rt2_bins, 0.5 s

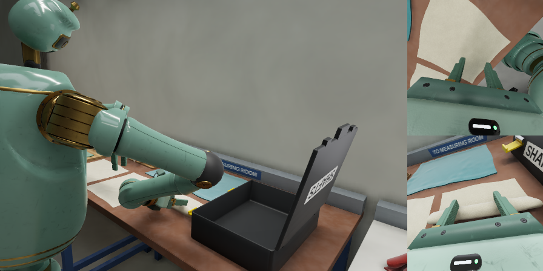R 456 -137 37, 92 0 -40, 0 -100 -1, 80. L 380 104 120, 0 0 -100, -94 -34 0, 45. Base. Camera -203 -805 509, 75 62 -24, 65 -76 4

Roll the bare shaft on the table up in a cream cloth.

0 149 128 123 128 128 128 70 128 128 128 128 128 128 151 128 128 128
